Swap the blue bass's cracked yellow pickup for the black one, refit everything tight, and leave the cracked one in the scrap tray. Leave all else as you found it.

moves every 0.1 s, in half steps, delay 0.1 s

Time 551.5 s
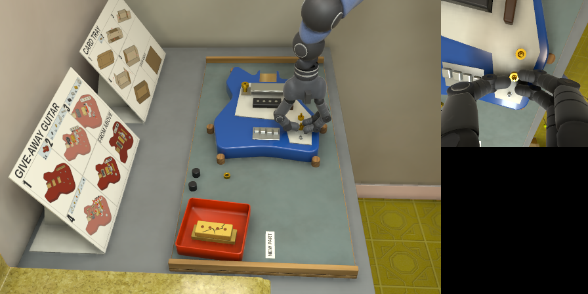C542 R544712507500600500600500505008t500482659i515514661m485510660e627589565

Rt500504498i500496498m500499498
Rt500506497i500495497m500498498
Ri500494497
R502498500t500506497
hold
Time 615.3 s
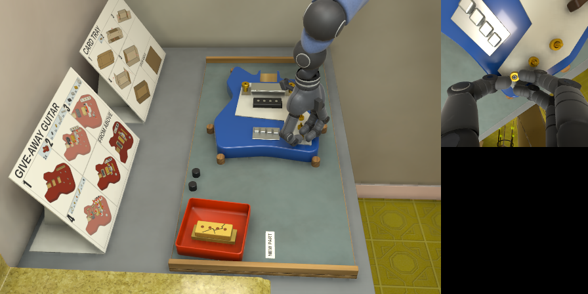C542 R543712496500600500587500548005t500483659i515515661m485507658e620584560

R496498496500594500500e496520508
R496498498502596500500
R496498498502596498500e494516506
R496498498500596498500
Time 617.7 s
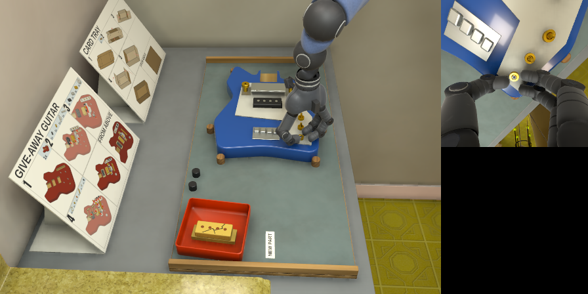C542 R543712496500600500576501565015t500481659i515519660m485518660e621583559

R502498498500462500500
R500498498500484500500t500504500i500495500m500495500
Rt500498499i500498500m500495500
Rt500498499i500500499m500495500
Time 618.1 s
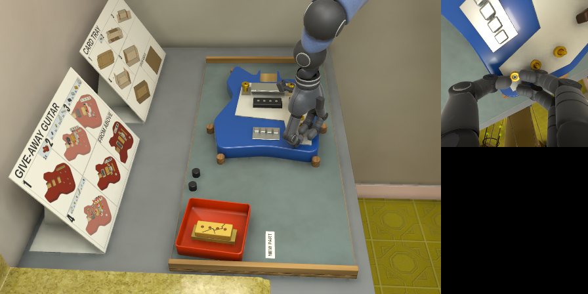C542 R543712496500600500568500573009t500483660i515516661m485513660e621582559

Rm500495500
Rt500501500i500499500m500500499
R502498496502504500500t500504498i500496499m500499499
R502498496502514500500t500506500i500495500m500498500
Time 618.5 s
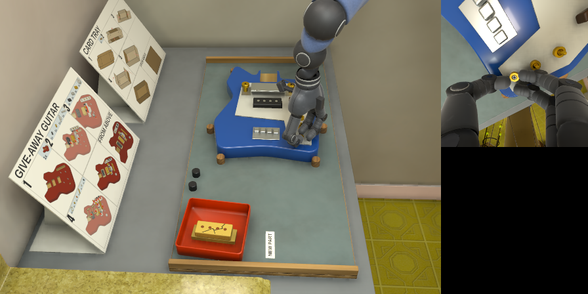C542 R543712497500600500569500572008t500483659i515515660m485510659e621582559

R500496496500526500500t500502499i500499499m500499500
R500498496500544500500t500505498i500496498m500498499
R498500496500556500500t500507495i500493495m500496497
R498498496502560500500t500509495i500492496m500495497e496510504
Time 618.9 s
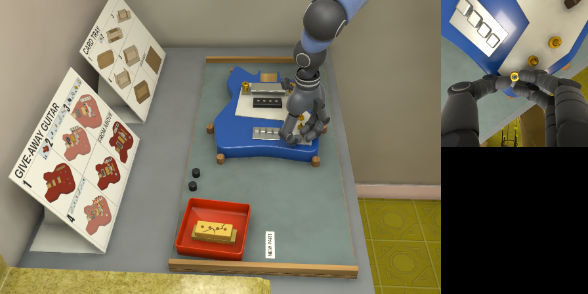C542 R542712496500600500590500544005t500484659i515516660m485506658e620585560

R498498496502562500500t500510495i500491496m500495498
R498498498500562500500
R498498498500560500500e500512506
R500498498500562500500i500490495
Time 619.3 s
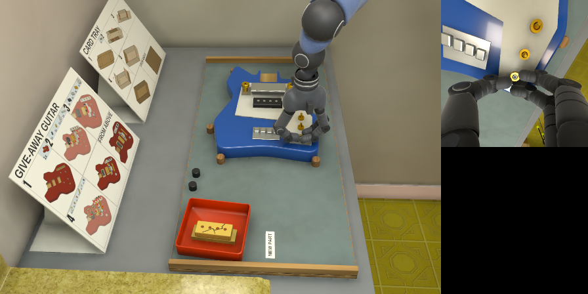C542 R542712496499600500600501505003t500484659i515516661m485502656e620586560

R500498498500562498500
R500498498500560498500
R500498498502560500500e496510502
R500498498502562500500
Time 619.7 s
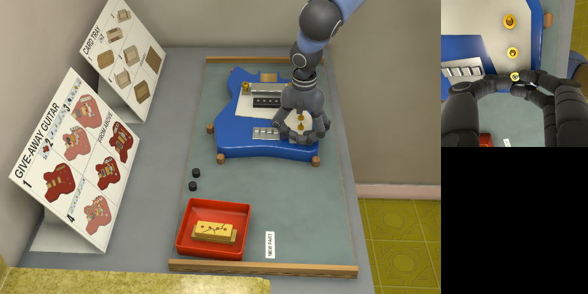C542 R541712496500600500589501455002t500484659i515516661m485502656e619588561

R500498500500562500500
R500498500500562500500e500514506
R500498500502560498500
R500498500502560498500
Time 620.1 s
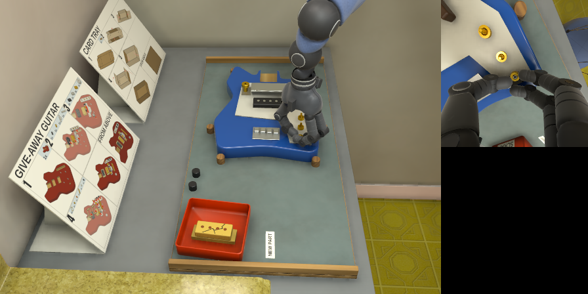C542 R540712497500600501560500420002t500484659i515516661m485502656e618590562

R502498500500562500500
R502498500500562500500e504514508
R502498498500552500500
R502498496500528500500
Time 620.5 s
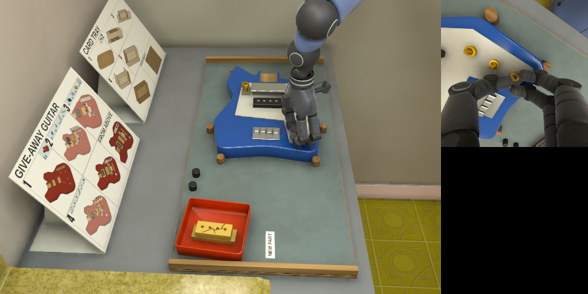C542 R540712497500600500525500403002t500484659i515516661m485502656e619592563

hold
hold
R502498498500500500500
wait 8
R502498496500498500500t500505497i500494497
R502498494502494500500t500501500i500499500
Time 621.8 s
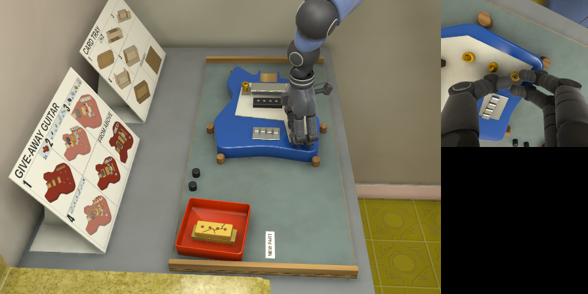C542 R540712498500600500522500402002t500485659i515516661m485502656e619593563

R504498494502484500500t500499500i500501500m500501500
R504498494500470500500t500497500i500503500m500503500
R504498492498444500500t500496499i500505500m500505500
R504498492500418500500t500494500i500506500m500511501e500490496
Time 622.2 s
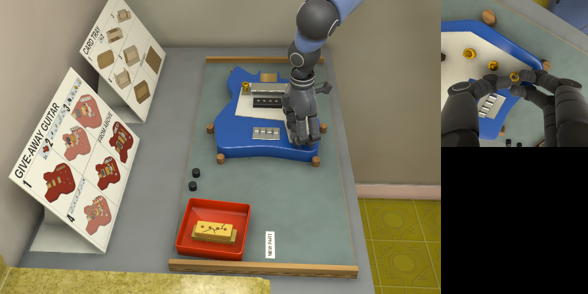C542 R540712497500600500539500408006t500483659i515517661m485504656e619592563

R504498494500406500500t500496500i500502500m500513503e500484494
R504496494500404500500t500499500i500499500m500511503
R506496494498404502500i500498499e508488498
R508498496498402502500m500503501
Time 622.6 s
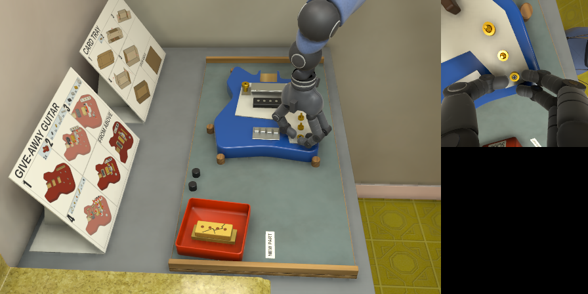C542 R541712496500600501589500454018t500478659i515520661m485516659e619588561

R508496498500418500500t500507499i500494499m500496501
R504496498500450500500t500506500m500496501
R502498496500476500500t500505500i500495500
Rt500499500i500495500m500495500
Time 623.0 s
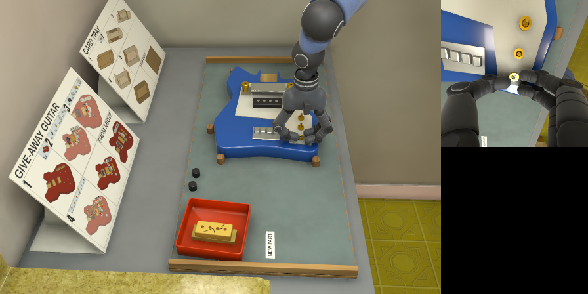C542 R542712496500600500600500503009t500483659i515515660m485515660e619587561

Ri500500501m500495500
Ri500501500m500495500
Ri500499500m500498500
R500498498500504500500t500503499i500497499m500499499
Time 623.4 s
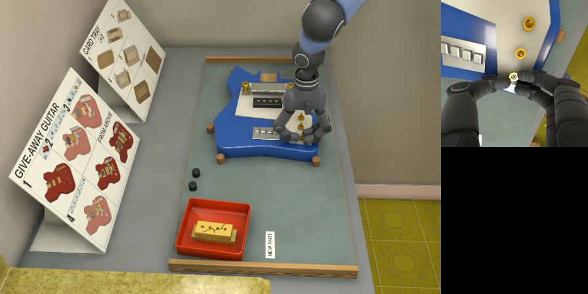C542 R542712496500600500600500505008t500482659i515515660m485509660e619587561

R500498498500514500500t500504498e500500500
R498498498500528500500i500496499m500499499
R498498498500544500500t500504498i500496498m500499499
R496498498500554500500t500504498i500495498
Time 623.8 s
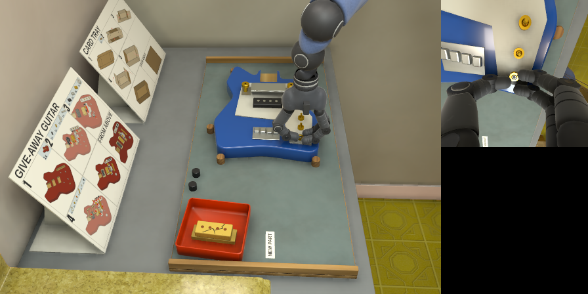C542 R542712496500600500599500490006t500483659i515514661m485509659e619588561

R496498498502556500500t500505498i500494498m500498499
R498498498502556500500i500494497e498508502
R498498498500556500500t500505497i500493497m500498499
R498498498500558500500t500506497i500492497m500498499
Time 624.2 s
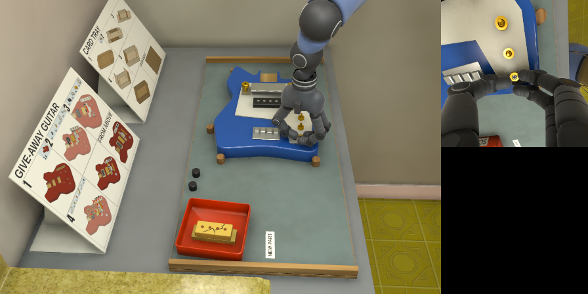C542 R541712496500600500583500445005t500483659i515514661m485507658e619590561

R498498500500558500500t500507496m500498499
R498498500502558500500i500491496m500498499e498510504
R498498500502556500500
R498498500500556500500t500509495i500490495m500498499
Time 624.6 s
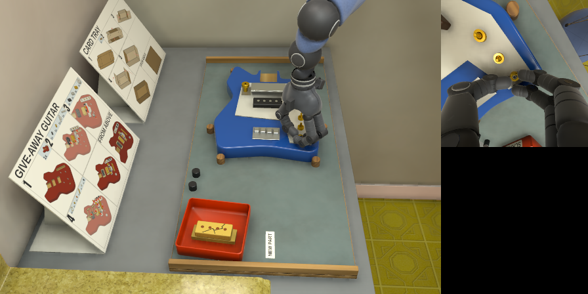C542 R540712497500600500552500415004t500483659i515514661m485505657e618592562

R498498500500558500500e500512506
R498498500502546500500
R500498498502524500500
hold
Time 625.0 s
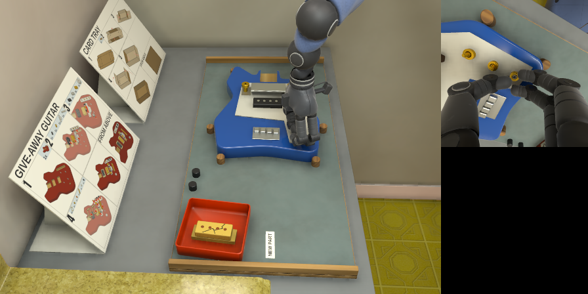C542 R540712497500600501523501403003t500484659i515515661m485504657e618593563

hold
R500498496500498500500t500508496i500491496m500499500
R500498498500494500500t500503499i500496499
R500500496500484500500t500499500i500501500m500501500
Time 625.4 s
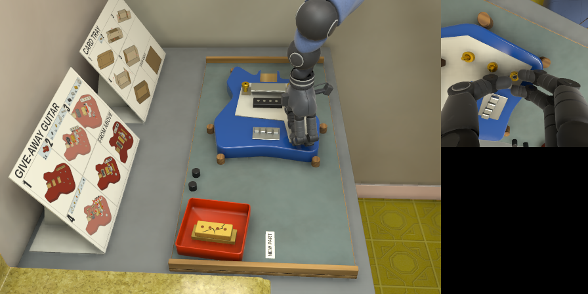C542 R540712497500600500524500403003t500484659i515515661m485503657e618593563

R502500496500472500500t500497500i500502500m500503500
R502500494500444500500t500496500i500504500m500505500e502496500
R504498494498418500500t500495500i500505500m500505500
R506496494500406500500t500497500i500506500m500511502e504486496
